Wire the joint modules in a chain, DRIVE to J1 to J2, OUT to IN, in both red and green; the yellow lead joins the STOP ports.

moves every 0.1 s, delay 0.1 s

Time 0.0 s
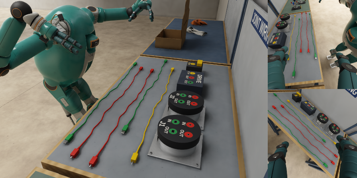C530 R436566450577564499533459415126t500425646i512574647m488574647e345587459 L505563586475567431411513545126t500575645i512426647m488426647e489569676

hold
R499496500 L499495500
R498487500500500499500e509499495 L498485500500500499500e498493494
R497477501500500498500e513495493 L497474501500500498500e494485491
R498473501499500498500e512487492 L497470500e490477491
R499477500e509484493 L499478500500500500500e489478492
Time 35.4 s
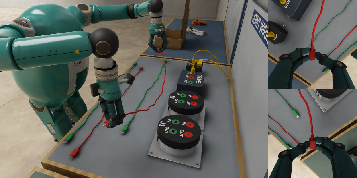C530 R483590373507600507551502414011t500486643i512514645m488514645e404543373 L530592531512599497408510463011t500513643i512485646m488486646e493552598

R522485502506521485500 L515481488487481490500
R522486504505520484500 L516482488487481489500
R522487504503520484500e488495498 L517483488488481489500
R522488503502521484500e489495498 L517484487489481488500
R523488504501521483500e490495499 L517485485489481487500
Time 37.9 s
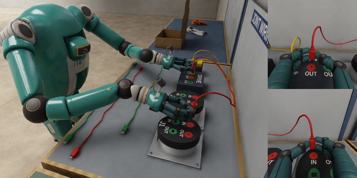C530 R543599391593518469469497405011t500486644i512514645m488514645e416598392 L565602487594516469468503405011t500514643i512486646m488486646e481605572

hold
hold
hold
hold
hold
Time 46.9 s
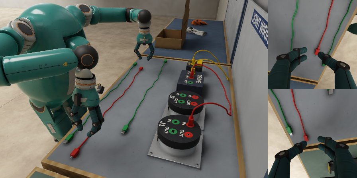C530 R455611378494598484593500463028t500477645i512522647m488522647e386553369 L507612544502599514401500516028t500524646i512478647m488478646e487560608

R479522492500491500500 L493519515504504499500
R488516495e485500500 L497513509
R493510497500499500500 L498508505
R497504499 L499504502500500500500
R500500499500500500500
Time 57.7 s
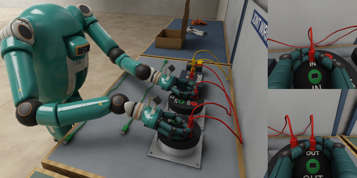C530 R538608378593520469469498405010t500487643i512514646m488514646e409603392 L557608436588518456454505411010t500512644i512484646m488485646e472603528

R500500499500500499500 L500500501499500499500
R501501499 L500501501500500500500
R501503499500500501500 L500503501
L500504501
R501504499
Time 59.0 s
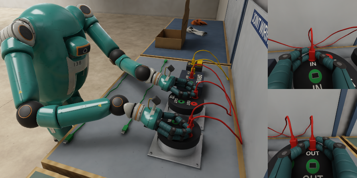C530 R538608378593518469469498405015t500484644i512517646m488516646e409604392 L557608437588517455454505411016t500515645i512482647m488483647e472604529

Lt500508500m500494500
Rm500504500 Lt500506500i500498500m500494500
hold
Rt500500499m500504500 Lm500497500
hold
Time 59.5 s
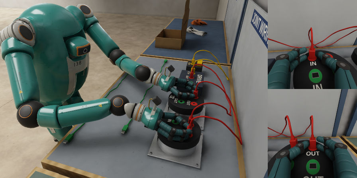C530 R538608378593519469469498405020t500482643i512519647m488519645e409603393 L557608437588517455454505411029t500523645i512478647m488476646e472604529

hold
Rm500503501 Lm500499500
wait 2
Lm500500501
Lm500501500
hold
Rm500502502
R494501501 L494500502500500501500
R485499505 L484497508
R475495508502500505500e480493486 L470493515m500501500e491520520
R465491512504501512500e477477475 L456488522e486526526
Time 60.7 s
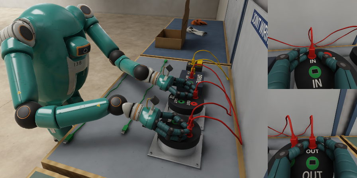C530 R534608379593520469469498405022t500482643i512519647m488522647e404603390 L552608439588518456454504411028t500523645i512478647m488477646e469609533

R464489512505500517500t500500501i500501500m500500499 L450485530e483528531
R470493510506497521500t500497502i500502500 L450487538500502500500e482527537
R478494508507495523500t500496502 L461490548501505502500e489522547
R482493507506493523500i500502500 L478493558502508505500e500512560
R483496506505490522500t500497501 L495498564505512508500e513498571
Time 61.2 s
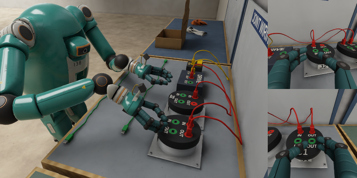C530 R518603384582553476474497404025t500479645i512521647m488522646e400582377 L528601459585521451449504414028t500523645i512478647m488478646e463621557

R484495505504487521500 L507499564508515511500e525481578
R486496505504486520500 L512500560511517514500e530465576
R487498505503485519500 L513499554513518515500e529454569
R488497505501484518500 L512497548514517514500e526447558
R488499505500483518500 L512499545515516514500
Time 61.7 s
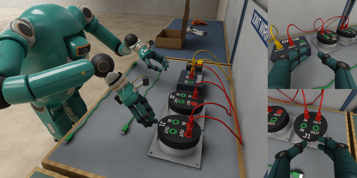C530 R510602388560580497499497400028t500477645i512522647m488522646e403568374 L530602490560548436426504433028t500523645i512478647m488478646e476603594

R489498506499482517500 L511500545517516513500
R489498507498482517500 L510500544518516512500
R489499507497483517500 L510500543518516512500
R490500507496483516500 L510501542519516511500
R491501507494483515500 L509501542519516509500
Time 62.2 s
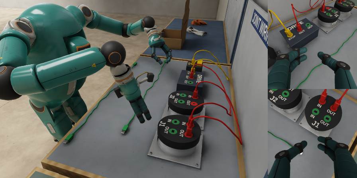C530 R503601391532594509532498405028t500477645i512522647m488522646e414563376 L535603515527578444409503459028t500523645i512478647m488478646e483580607

R491501508493483515500 L509501542520516507500
R491502509493483515500 L509502542521516506500
R491503511492482514500 L509503541521516505500
R491504512492482512500 L509503542522516503500
R491505512492481510500e513492507 L509503543522515502500
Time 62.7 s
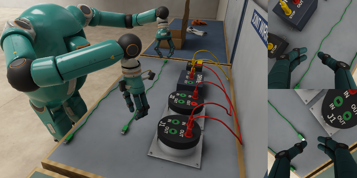C530 R497602396504600501562498422028t500477645i512522647m488522646e424560381 L539604538504596473401501488028t500523645i512478647m488478646e488567605

R491508512492479509500e510489505 L510505547522515501500
R491510512493479508500e507488503 L511509553522514499500
R490515513494479506500e503493501 L511516556519512498500
R490518513496478503500e498500499 L512522556515510498500
R490521512498481502500 L510524548510507498500
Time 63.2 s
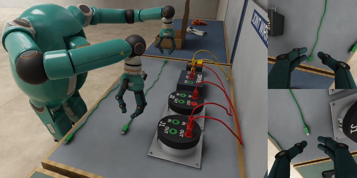C530 R492608403493599486588499452028t500477645i512522647m488522646e427556382 L545609567501600510401500514028t500523645i512478647m488478646e487562609

R492524509499487501500 L507522536506503499500
R495520506500493500500 L505515523503501499500
R497513503501497500500 L503509513
R499507501 L501504507
R500503500500500500500 L500502503
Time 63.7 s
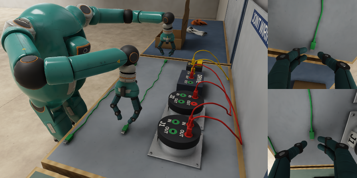C530 R489617406495599484595500468028t500477645i512522647m488522646e425560382 L547618582503598518402500519028t500523645i512478647m488478646e483563613

hold
R500500500
hold
R500503500 L500502499500502500500
R500508501 L499505498500505500500
R500514501500501500500 L498510496500507500500
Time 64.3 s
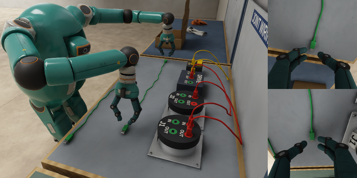C530 R489619407495599484595500468028t500477645i512522647m488522646e425561382 L547618582503598517402500521028t500523645i512478647m488478646e483564613

R500517501 L498515495500510500500
R500517501500501500500 L498519496499509500500
R500514502 L499520498499505500500
R500511502 L500517499500502500500
R501508501 L500513500
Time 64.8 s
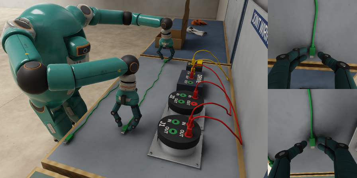C530 R489627407494598484594500467028t500477645i512522647m488522646e426565383 L547627581505599516406500533028t500523645i512478647m488478646e482567613

R501504500500501500500 L500507500
hold
R499503500500500501500i500502501
Li500499501
hold
R499502500t500508500i500494501m500492500 L499502500t500493501i500507501m500508500
R499500499t500504499i500499500m500498499 L499501499500501501500t500497499i500501500m500503499
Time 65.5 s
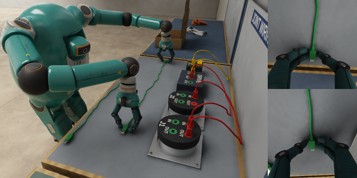C530 R489628407495598484594499466027t500477645i512521646m488522646e426565383 L547629581506599516406501533027t500523645i512479646m488478647e482568613

Rt500517494i500488497m500488496 L499501499t500484494i500512496m500513496
Rt500529484i500476490m500477490 Lt500471484i500525490m500524490
Rt500536477i500469486m500470486 L499500500t500464477i500531485m500530485
R500499500t500529482i500474488m500474488 Lt500471483i500525489m500526488
Rt500530482i500474488m500474488 Lt500470482i500525488m500526487
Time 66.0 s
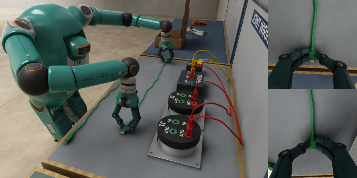C530 R489628407494598484594500466010t500487643i512515645m488514645e426565383 L546629580506599516406500534010t500513642i512485645m488486645e482568613

Rt500530481i500474487m500473487 Li500526488
Rt500531480i500473487m500473486 Lt500469481i500527487m500527486
Rm500472486 Lt500469480
Rt500532479i500472486m500472485 Li500528486m500528486
hold
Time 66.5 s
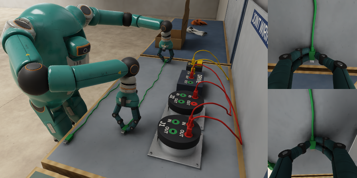C530 R489628407494598483594500466010t500487643i512515645m488514645e426565383 L547629580505599516406500534010t500513642i512485645m488486645e482568613

hold
R501492501 L500489498
R501481502502502499500 L500475496499501500500
R502471503506506497500 L500458492494501501500
R502467503511510496500 L497449487489500503500
R502469502514513494500 L494449477484500505500
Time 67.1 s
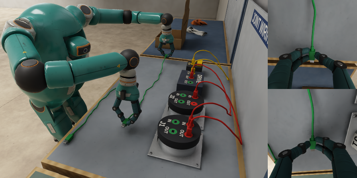C530 R490616409497600493591500459010t500487643i512515645m488514645e424561381 L546613577504600508406501535010t500513642i512485645m488486645e483562614

R501475501514514492500 L491459466479499506500
R500480500514514491500e476493487 L489474461477496507500e501499499
R500482500514513490500 L489486461477493506500
R500484500514513489500 L489493463477490505500
R499485500513514488500 L489497465477488504500
